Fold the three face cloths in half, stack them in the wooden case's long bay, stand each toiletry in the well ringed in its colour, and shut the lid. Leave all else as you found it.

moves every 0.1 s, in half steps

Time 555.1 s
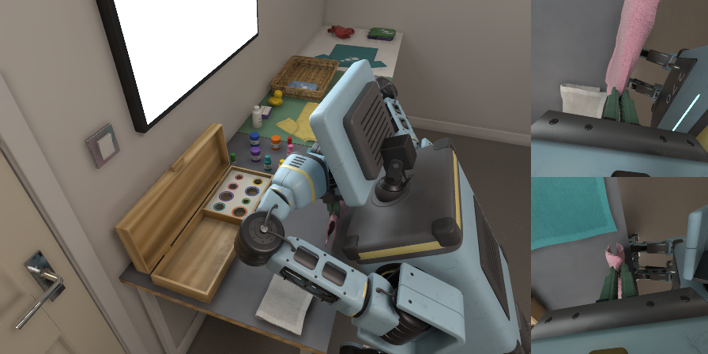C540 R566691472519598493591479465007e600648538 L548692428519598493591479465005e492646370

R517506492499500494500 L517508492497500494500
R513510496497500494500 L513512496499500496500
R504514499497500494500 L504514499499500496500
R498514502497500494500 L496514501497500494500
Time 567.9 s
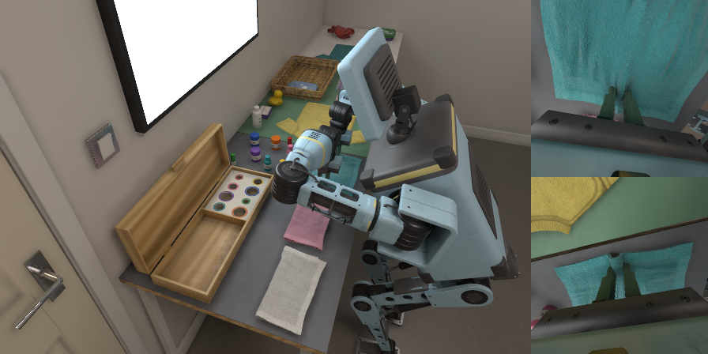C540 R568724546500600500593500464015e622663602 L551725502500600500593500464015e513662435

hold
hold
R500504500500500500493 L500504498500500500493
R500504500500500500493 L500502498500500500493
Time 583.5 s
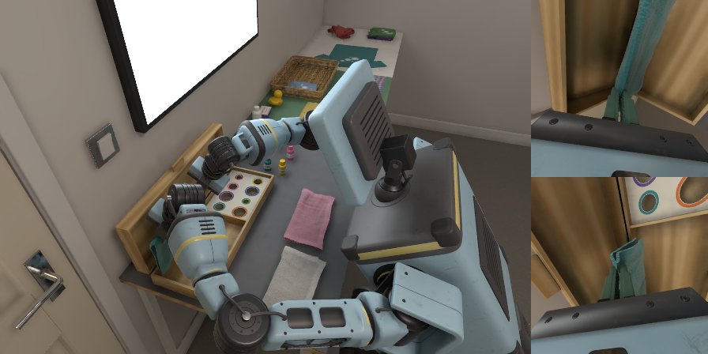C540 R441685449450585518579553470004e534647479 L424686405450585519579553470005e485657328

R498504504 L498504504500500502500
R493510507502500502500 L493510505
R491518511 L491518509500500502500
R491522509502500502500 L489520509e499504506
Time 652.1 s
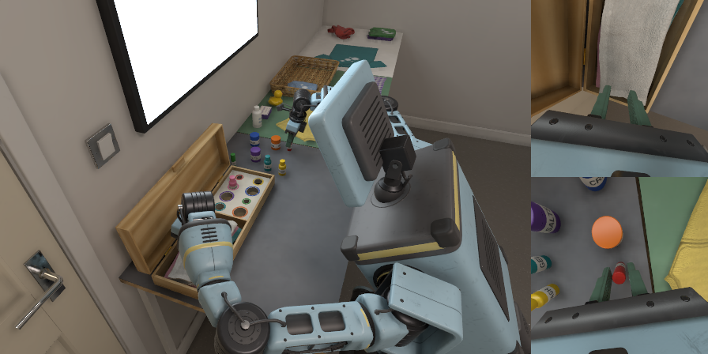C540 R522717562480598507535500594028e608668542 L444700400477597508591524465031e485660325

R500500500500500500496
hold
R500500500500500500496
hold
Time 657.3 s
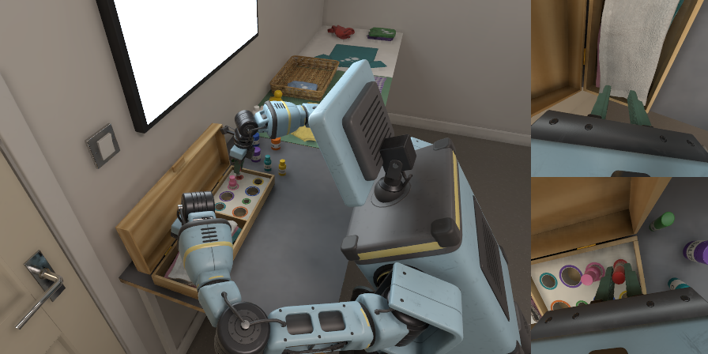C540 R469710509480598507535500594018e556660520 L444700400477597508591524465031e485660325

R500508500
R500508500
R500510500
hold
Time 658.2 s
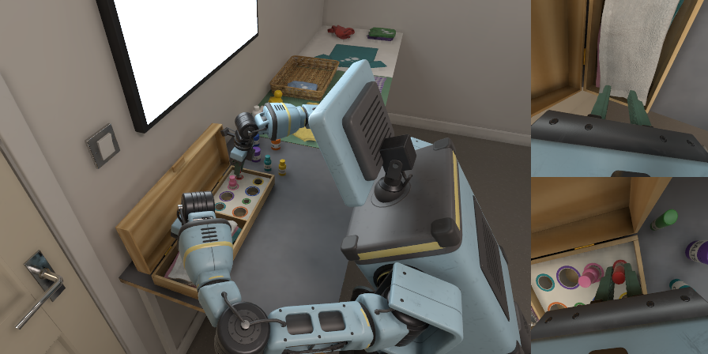C540 R470712509480598507535500594018e556661520 L444700400477597508591524465031e485660325

R500512500
R500510500
R500510500
R500510500
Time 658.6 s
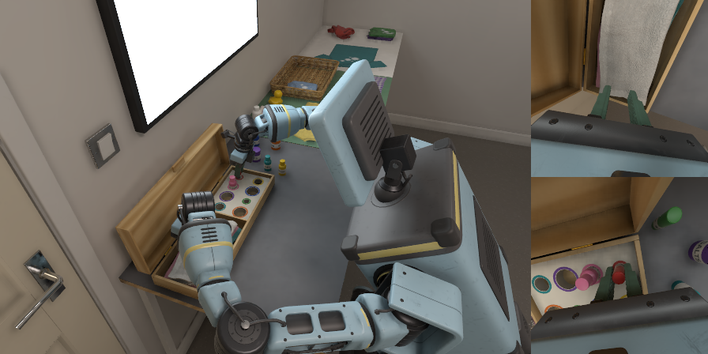C540 R470714509480598507535500594018e556662521 L444700400477597508591524465031e485660325

R500508500
R500504500
hold
hold
R500500500500500500510
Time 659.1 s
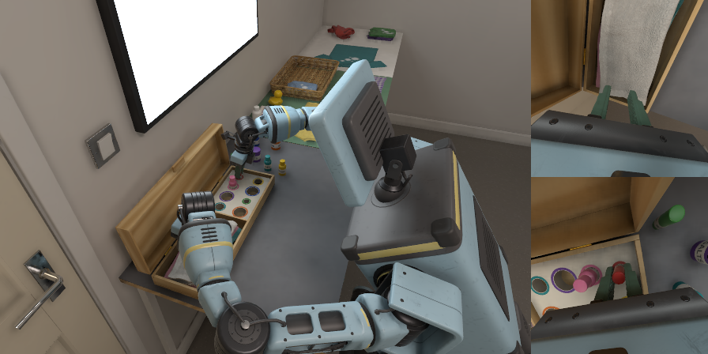C540 R470715509480598507535500594018e556662521 L444700400477597508591524465031e485660325

R500500500500500500509
hold
hold
hold
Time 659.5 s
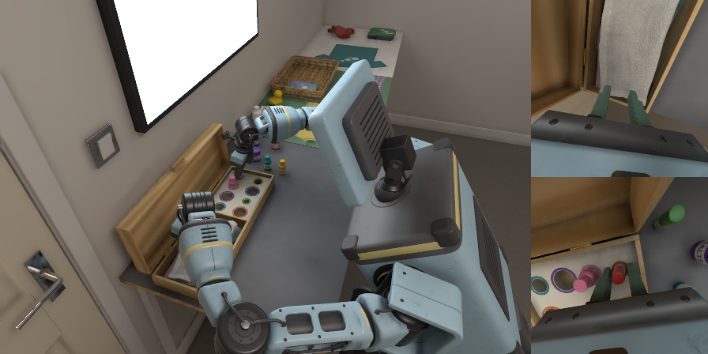C540 R470715509480598507535500594027e556662521 L444700400477597508591524465031e485660325

hold
hold
R500492500
R500484500
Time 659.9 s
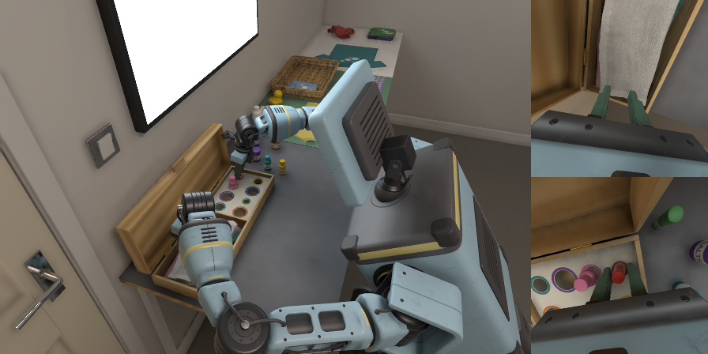C540 R470714509480598507535500594027e556662521 L444700400477597508591524465031e485660325

R500472500
R502462500
R502456498
R504456499500500500503
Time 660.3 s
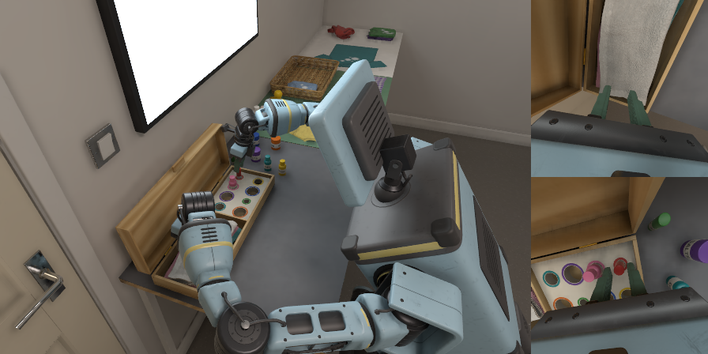C540 R470706508480598507535500594029e556659520 L444700400477597508591524465031e485660325

R518456504
R535458510500500500506
R554472517
R570490523500500498506
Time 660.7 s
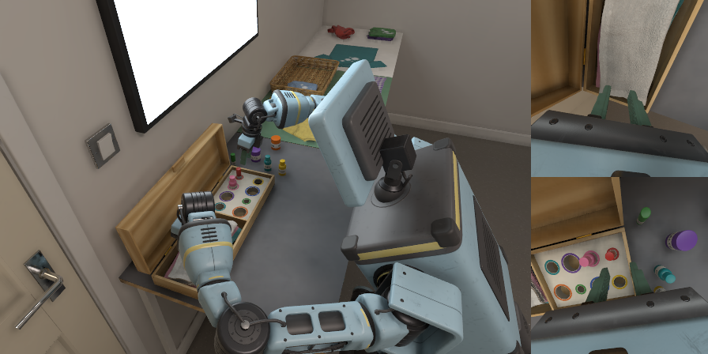C540 R479699511480598507535500594042e562655524 L444700400477597508591524465031e485660325

R585502527e575496548
R595502530500500500506
R597502530
R591504528
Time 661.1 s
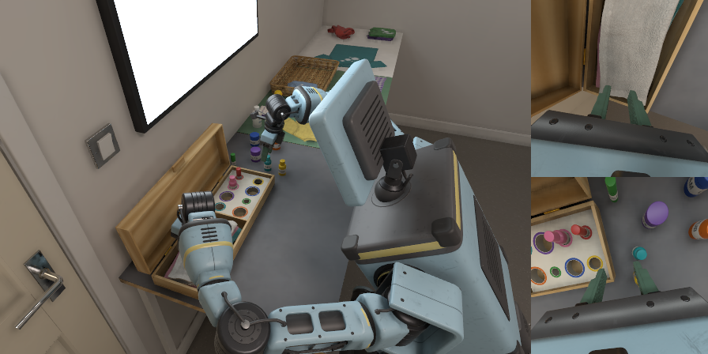C540 R499699517480598508535500594048e581656535 L444700400477597508591524465031e485660325

R576510522
R560518518
R541524513
R525524509
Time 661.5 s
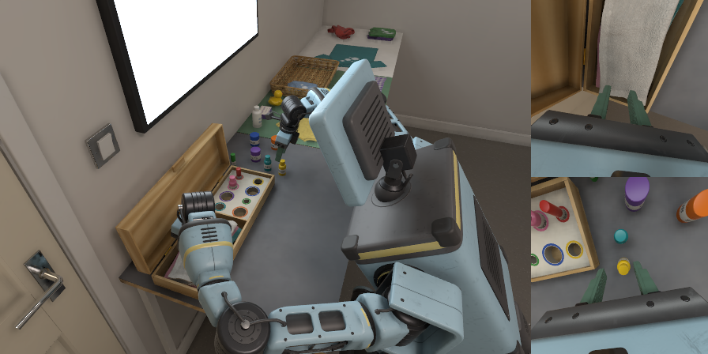C540 R510703521480598507535500594048e594659539 L444700400477597508591524465031e485660325

R512516503
hold
hold
hold
R500508500
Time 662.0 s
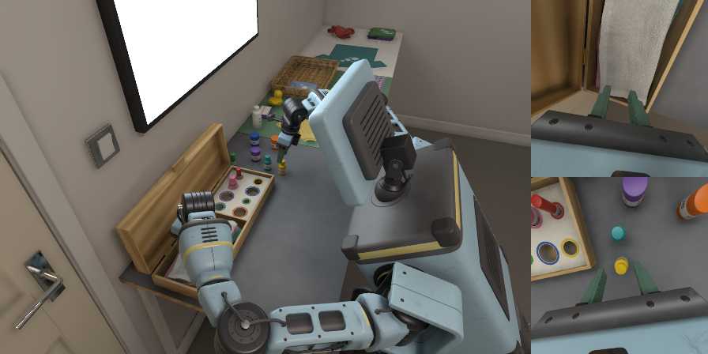C540 R511705521480598507535500594048e595660540 L444700400477597508591524465031e485660325

R502516500
R504526500
R502530500
R500532500
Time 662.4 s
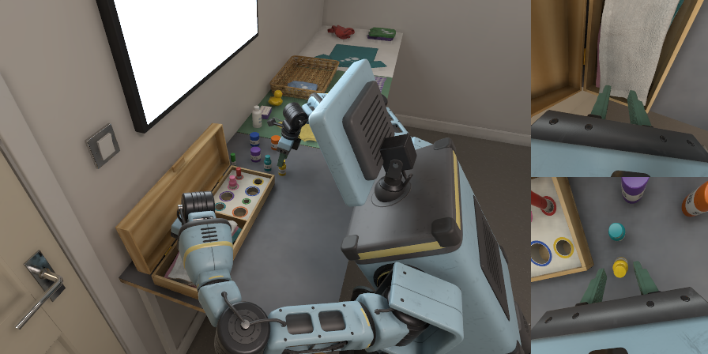C540 R512710521480598507535500594048e596662540 L444700400477597508591524465031e485660325

R500532500e502504500
R500530500
R500526500
R502522498
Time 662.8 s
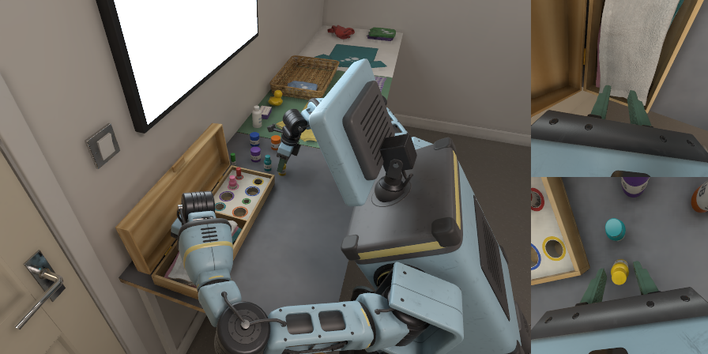C540 R512717521480598507535500594048e596664540 L444700400477597508591524465031e485660325

R500514500
R500508500
hold
hold
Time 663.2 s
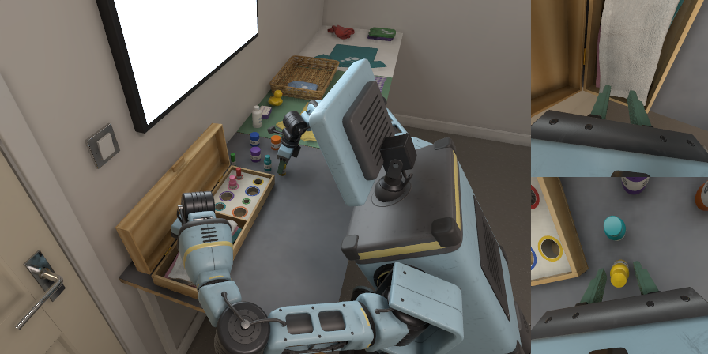C540 R512718521480598507535500594048e596665541 L444700400477597508591524465031e485660325

R500498500500500500496
hold
R500500500500500500496
hold
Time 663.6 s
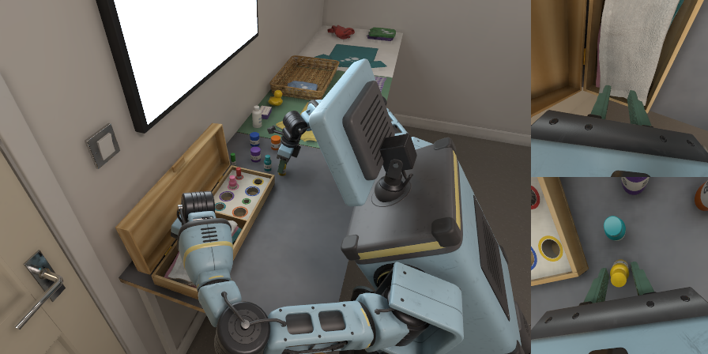C540 R512718521480598507535500594040e596664541 L444700400477597508591524465031e485660325

R500500500500500500496
hold
R500500500500500500496
hold
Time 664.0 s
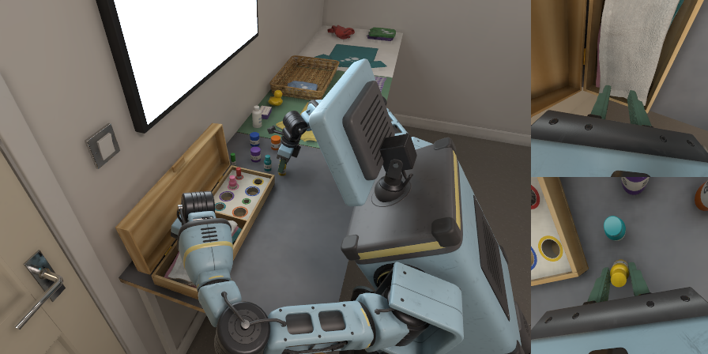C540 R512718521480598507535500594032e596664541 L444700400477597508591524465031e485660325

R500500500500500500496
hold
R500500500500500500496
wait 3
R500492500
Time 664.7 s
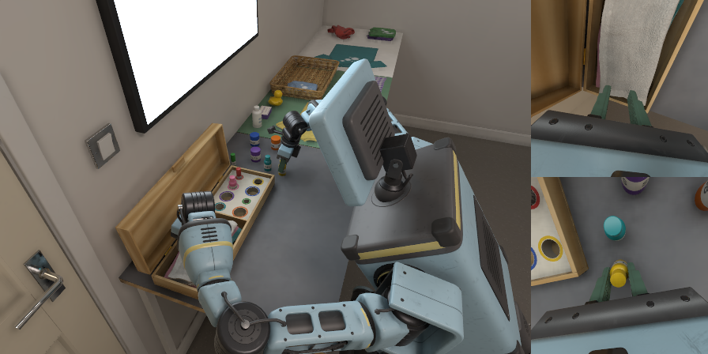C540 R512718521480598507535500594028e596665541 L444700400477597508591524465031e485660325

R500480500
R500466500
R498456498
R489448491
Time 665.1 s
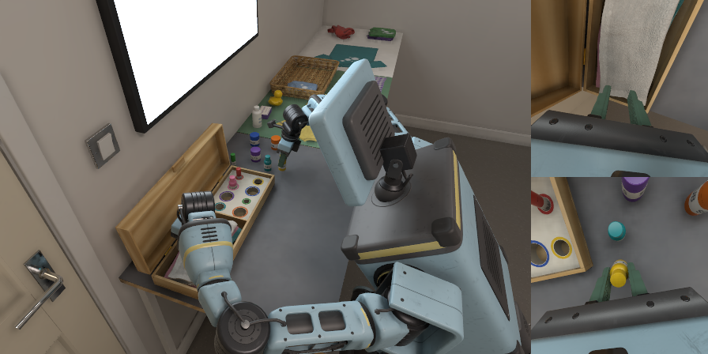C540 R512710521480598507535500594028e596663540 L444700400477597508591524465031e485660325

R476450483
R461462471
R449476459e440474478
R440490450
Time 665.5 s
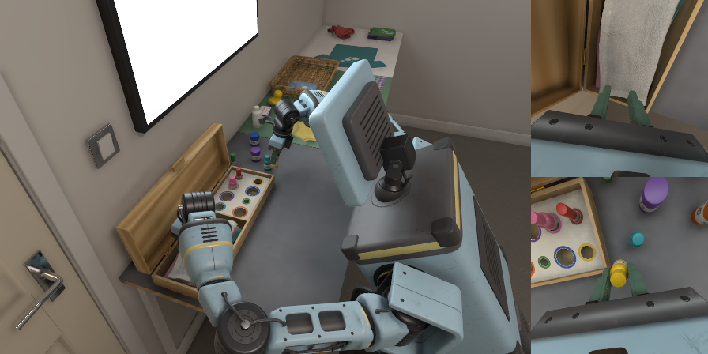C540 R502703513481598507535500594028e587658537 L444700400477597508591524465031e485660325

R434498447
R436508448
R443516455
R461524471
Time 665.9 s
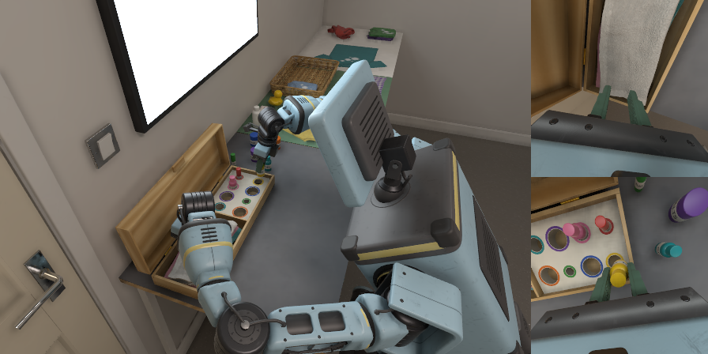C540 R491705504481598507535500594028e572657531 L444700400477597508591524465031e485660325

R478528485
R491522495
R498514498
R502506500
